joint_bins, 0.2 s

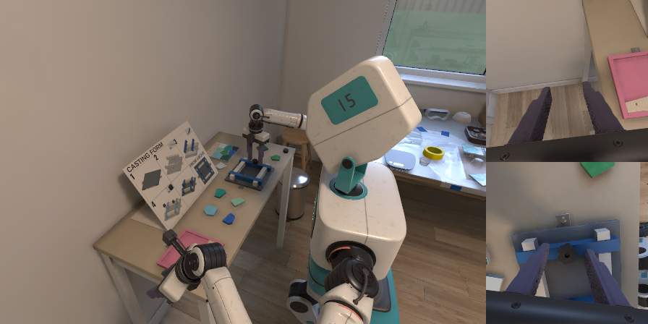R joints 86 72 -74 87 -92 102 130, 455 -471 55, 0 0 -100, -91 42 0, 56. L joints 110 76 -92 122 -102 71 41, 514 315 158, 64 -9 -77, -14 -99 0, 50. Torso joints 292. Base. Camera 178 659 844, 24 -79 -57, -96 -29 0

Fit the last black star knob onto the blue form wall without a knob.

135 126 132 122 128 138 103 112 128 128 128 128 128 128 128 99 128 128 128 128
